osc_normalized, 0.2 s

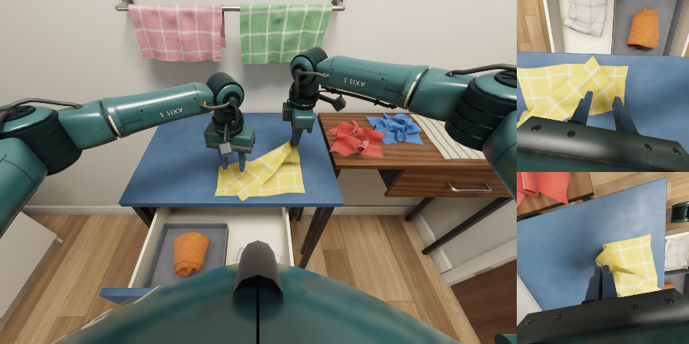R 585 -106 274, 7 0 -100, -100 0 -7, 2. L 508 66 248, 0 0 -100, 20 98 0, 36. Base. Head 0 48. Camera 108 0 666, 67 0 -74, 0 -100 0

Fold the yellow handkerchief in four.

[0.000, 0.000, 0.000, 0.000, 0.000, 0.000, 0.91, -0.048, -0.017, -0.025, -0.007, 0.000, -0.228, 0.34, 0.000, 0.000, 0.000, 0.000, 0.000]
